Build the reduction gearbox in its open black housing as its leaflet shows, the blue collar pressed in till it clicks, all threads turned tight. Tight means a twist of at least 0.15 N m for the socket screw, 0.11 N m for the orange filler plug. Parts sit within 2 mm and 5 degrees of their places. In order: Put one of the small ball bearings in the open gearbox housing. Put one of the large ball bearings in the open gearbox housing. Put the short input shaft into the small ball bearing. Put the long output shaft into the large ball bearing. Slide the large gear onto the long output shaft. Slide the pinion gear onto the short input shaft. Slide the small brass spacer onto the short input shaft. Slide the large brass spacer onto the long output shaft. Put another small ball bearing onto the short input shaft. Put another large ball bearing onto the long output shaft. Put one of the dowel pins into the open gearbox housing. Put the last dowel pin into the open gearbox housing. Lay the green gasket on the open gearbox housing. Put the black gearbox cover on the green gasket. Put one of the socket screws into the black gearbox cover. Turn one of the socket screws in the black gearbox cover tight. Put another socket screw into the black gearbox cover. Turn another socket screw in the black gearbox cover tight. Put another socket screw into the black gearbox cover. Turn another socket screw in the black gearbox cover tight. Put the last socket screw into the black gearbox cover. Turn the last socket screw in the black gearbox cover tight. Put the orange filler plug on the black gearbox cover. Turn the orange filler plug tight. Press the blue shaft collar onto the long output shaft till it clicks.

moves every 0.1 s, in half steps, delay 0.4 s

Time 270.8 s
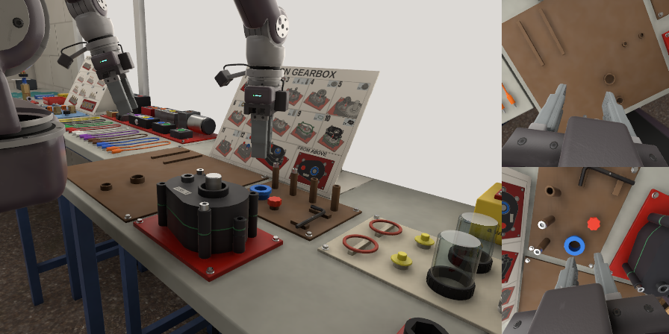C517 R512549420499600499487499401027e478444381 L433534460529595504512500401057e390424424

R541504523500430500500
R536502519500440500500
R529502514502452499500
R515500507502474499500
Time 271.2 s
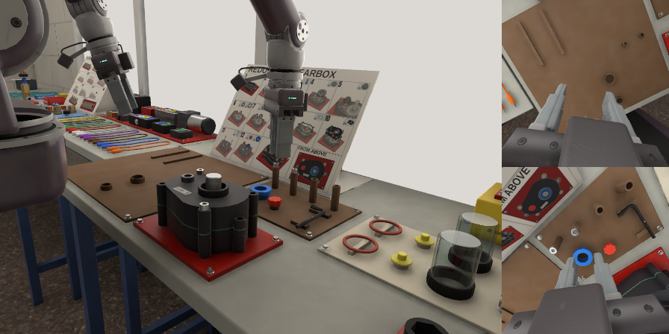C517 R522550426499600499540500409027e484451385 L433534460529595504512500401057e390424424

R504498502502492499500
hold
hold
R499508498
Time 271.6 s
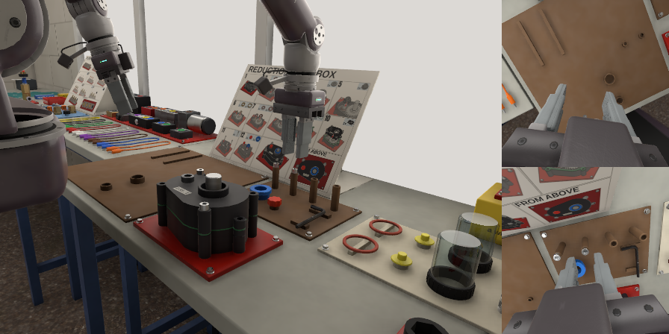C517 R528551429499600499570500428027e488456387 L433534460529595504512500401057e390424424

R499518498
R499528498
R498532497
R499528498
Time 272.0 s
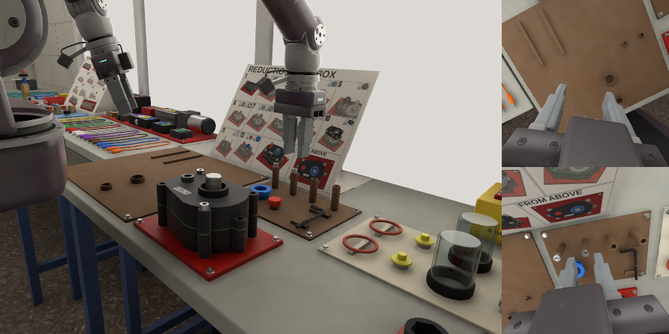C517 R528552429499600500570500429027e488457387 L433534460529595504512500401057e390424424

R499520498
R497510500
hold
R498498497
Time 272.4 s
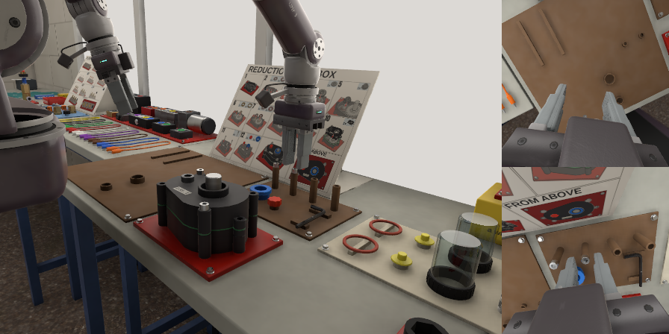C517 R528558429499600500570500428027e489461388 L433534460529595504512500401057e390424424

R498498497499500498473
R499498498
hold
hold
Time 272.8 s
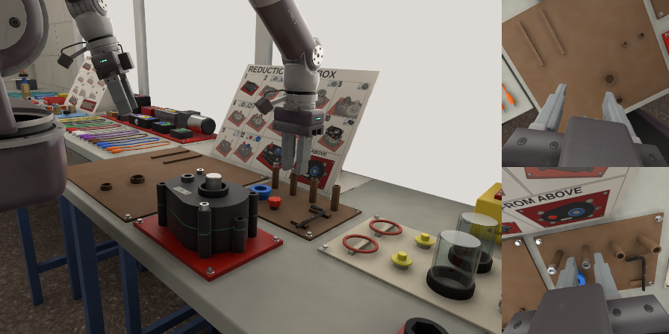C517 R528560429500600500570500428027e489461388 L433534460529595504512500401057e390424424

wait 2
R499488498
R499474498
R499460498
R498448497
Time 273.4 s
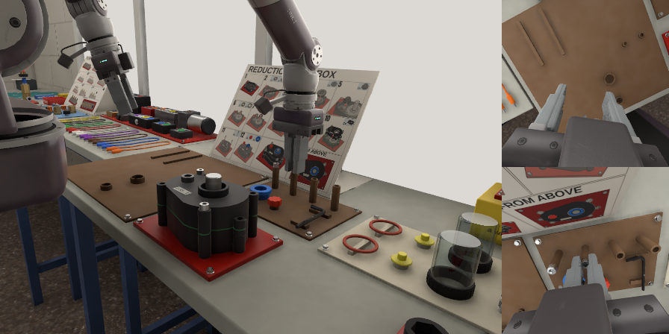C517 R528560429500600499570499428012e489461389 L433534460529595504512500401057e390424424

R497432495
R495422489
R481432459
R465450429e472424454 Le500500500
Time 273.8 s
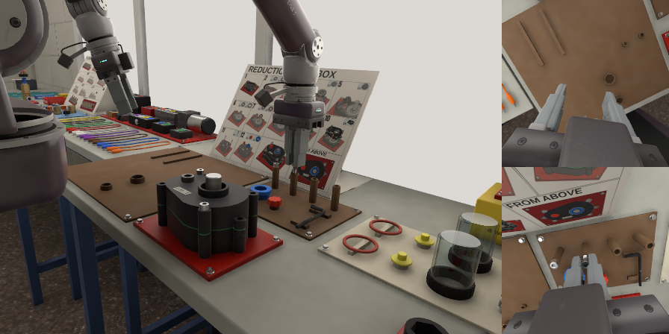C517 R528554429500600499570499428012e487457387 L433534460529595504512500401057e390424424

R455468409
R454482400
R454488400
R452488402
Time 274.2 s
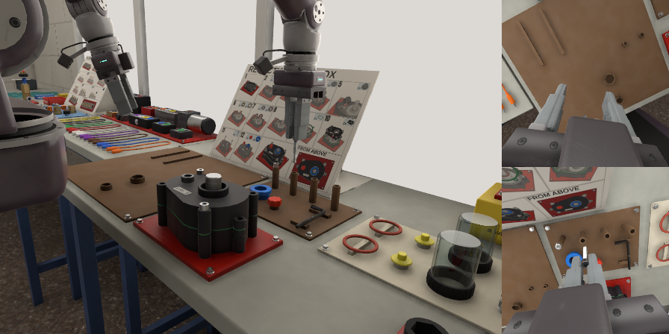C517 R525539424501600500570499429012e482443379 L433534460529596504512500401057e390424424

R453490403
R455492409
R463504423
R472516439
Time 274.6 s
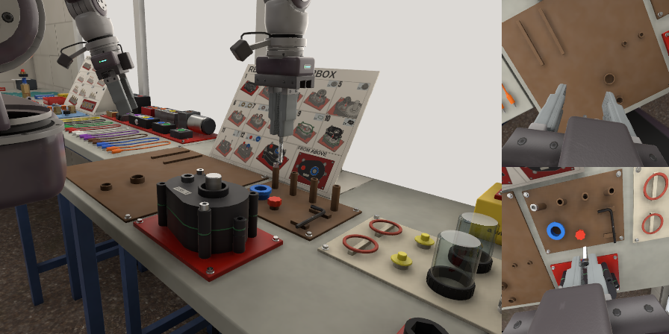C517 R516535403501600500570500428012e474430366 L433534460529596504512500401057e390424424

R485524464
R492526486
R497516495
hold
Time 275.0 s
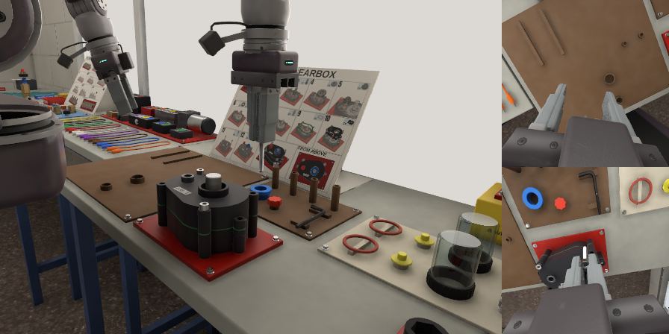C517 R507535385500600500570500428012e468425357 L433534460529595504512500401057e390424424

hold
hold
R499500498
R499504498498500501500
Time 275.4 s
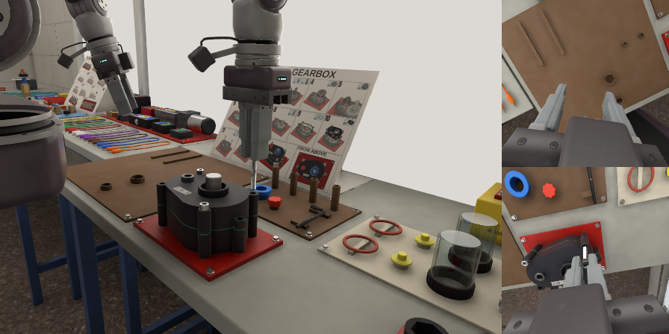C517 R506539382500600499570499428012e470426357 L433534460529596504512500401057e390424424

R497506500500500503500
R498508501
R500508500
R499506498
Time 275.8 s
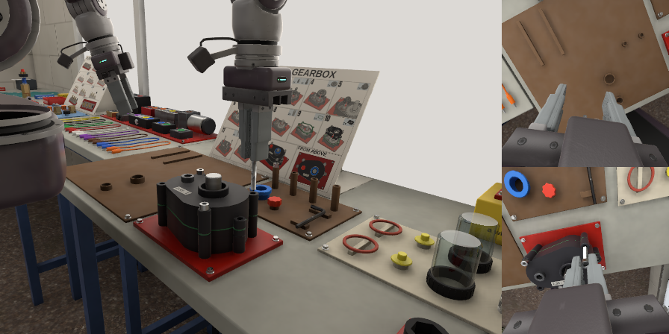C517 R506539382500600499570499428012e470427358 L433534460529595504512500401057e390424424

R499506498500478500500
R499508498500442500500
R499510498502418499500
R499510498502412499500
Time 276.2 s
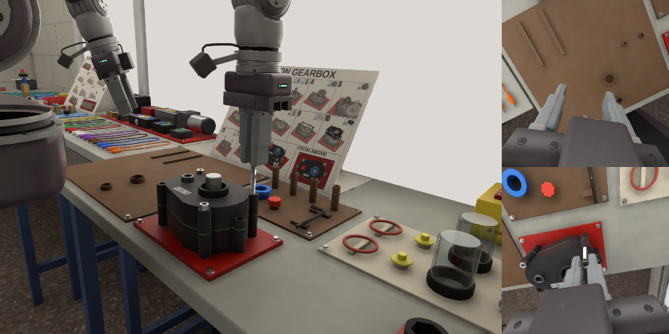C517 R506541382499600499570500428012e472428359 L433534460529595504512500401057e390424424

R498510497500410500500
R499510498500410500500
R499508498500410500500
R499508498500410500500
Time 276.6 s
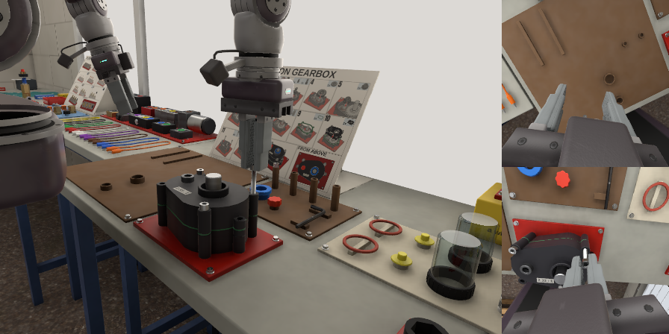C517 R506544382500600499594500467012e473429359 L433534460529595504512500401057e390424424

R497510500501410502500
R497510500501410502500
R499510498502410499500
R499508498502410499500
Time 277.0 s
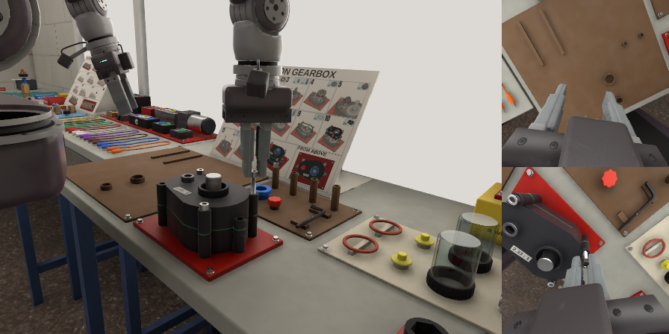C517 R506546381500600499594501535012e474430360 L433534460529595504512500401057e390424424

R499508498500410500500
R499510498501410502500
R499510498501410502500
R499510498502410499500
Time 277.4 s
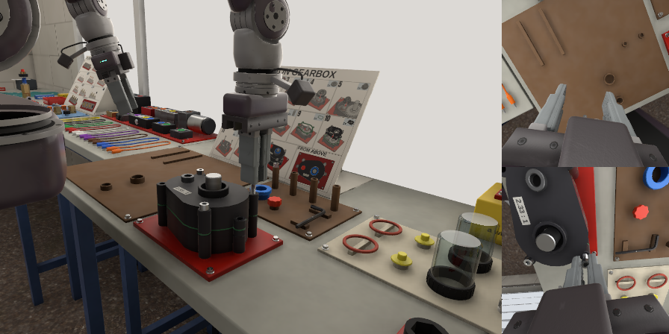C517 R506549382500600500550500587012e476431361 L433534460529595504512500401057e390424424

R497506500502430499500
R499498498500522500500
hold
hold
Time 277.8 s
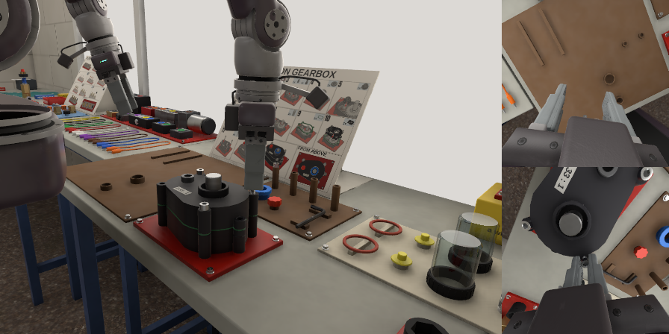C517 R506551382499600500484500599012e477433362 L433534460529595504512500401057e390424424

hold
hold
hold
R498500497500544500500
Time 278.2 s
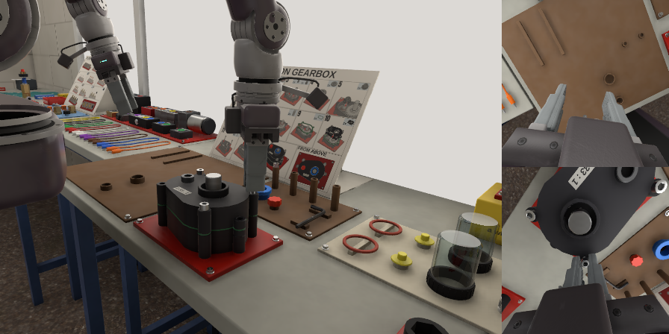C517 R506551382499600500485500599012e477433362 L433534460529595504512500401057e390424424

R498502497500592500500
R499502498498610501500
R497502500498614501500
R497502500500614500500
R498502501500612500500
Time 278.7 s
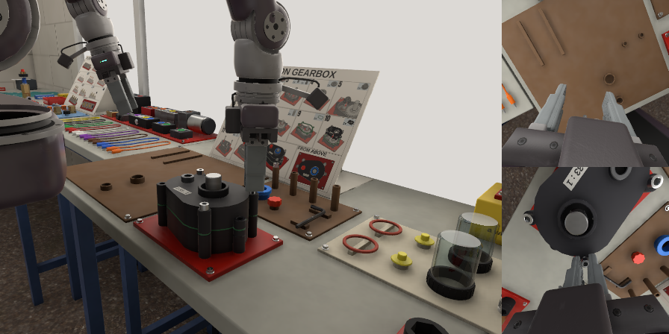C517 R506551381499600501509500600012e477433362 L433534460529595504512500401057e390424424

R498502501498614501500
R500502500498614501500
R501502502500612500500
R501502502500612500500
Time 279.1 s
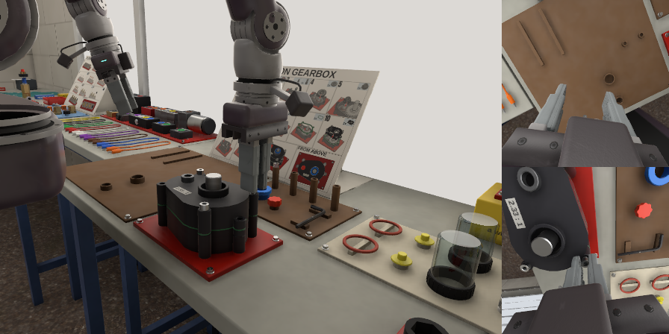C517 R505551381499600500581500559012e477433362 L433534459529595504512500401057e390424424

R501502502500614500500
R503502500500614500500
R503502500500614500500
R503502500499614498500
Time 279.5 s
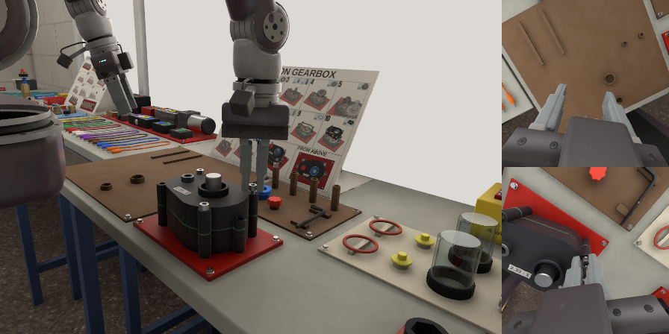C517 R505551381499600500597501476012e477433362 L433534460530595504512500401057e390424424

R504502499499614498500
R504502499500612500500
R504502499500612500500
R504502499499614498500
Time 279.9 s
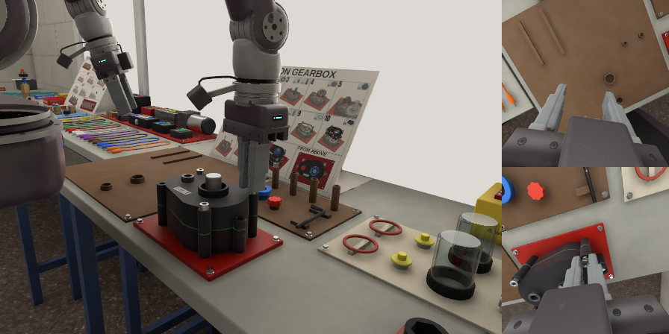C517 R505551381499600500544501410012e477433362 L433534460530595504512500401057e390424424

R505502497499614498500
R505502497499612498500
R505502497499614498500
R502502496499614498500
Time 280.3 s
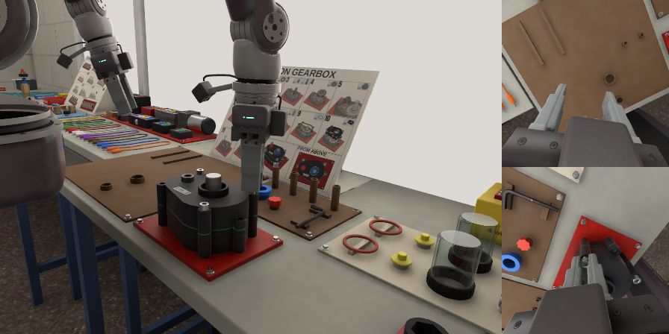C517 R505551382498600500460499408012e477433362 L433534460530595504512500401057e390424424

R502502496499612498500
R502502496497614500500
R501502494497614500500
R501502494499606498500
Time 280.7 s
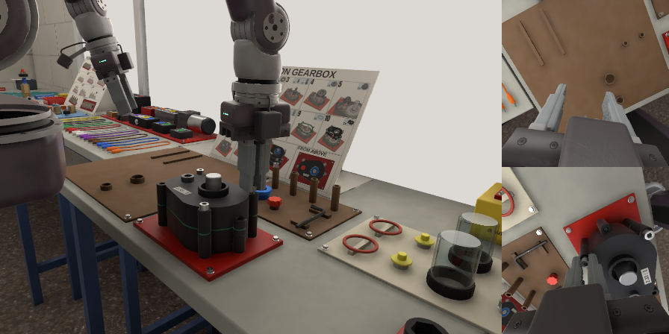C517 R505551382498600500404499471012e477433362 L433534460530595504512500401057e390424424

R499502496500566500500
R499502496500522500500
hold
hold
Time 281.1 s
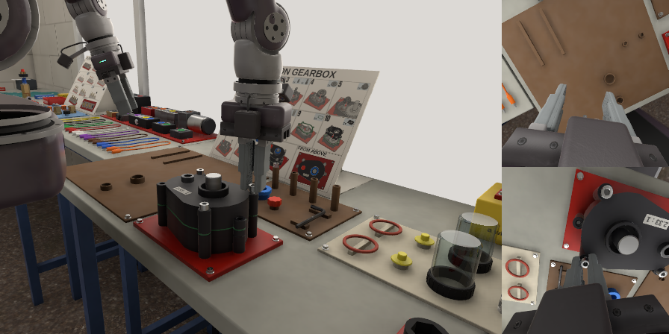C517 R505551382499600500415499553012e477433362 L433534460529595504512500401057e390424424

R499498498500500500500
hold
hold
hold
hold
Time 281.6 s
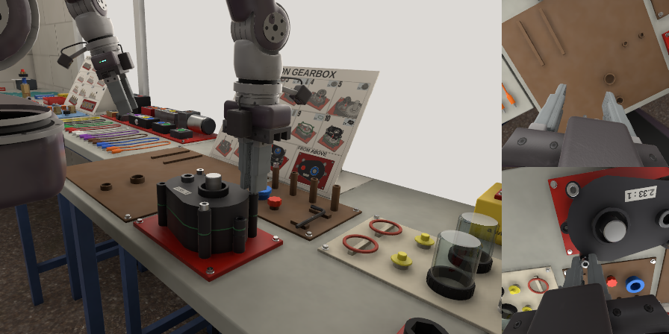C517 R506551382499600501427499569012e477433362 L433534460529595504512500401057e390424424

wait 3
R498500497500450500510
R499502496500400500509
R500502497500384500500
R499498498502384499500
R497498500502382499500
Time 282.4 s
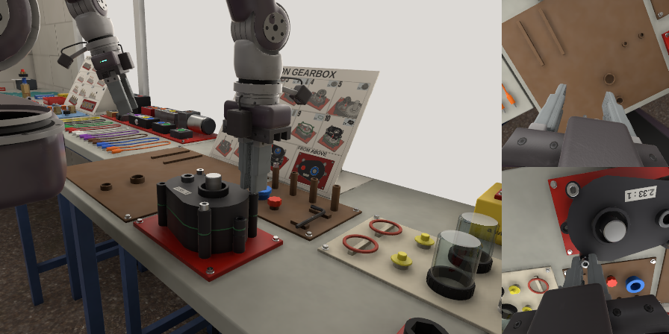C517 R505551382499600501424499565012e477433362 L433534460529595504512500401057e390424424

R499498498500384500500
R499498498500384500500
R499498498502384499500
R499498498502382499500
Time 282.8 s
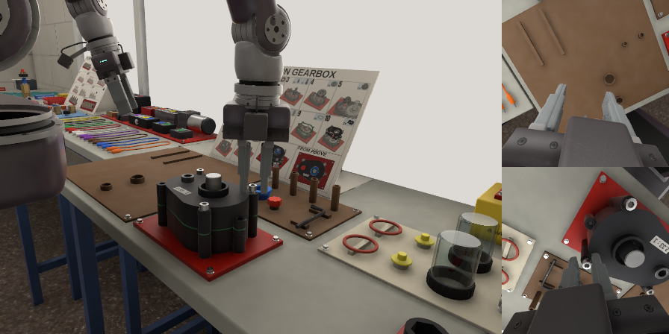C517 R506552382499600500401499483021e477433362 L433534460529595504512500401057e390424424

R499498498500382500500
R497500500500384500500
R497500500500386500500
R499498498500384500500
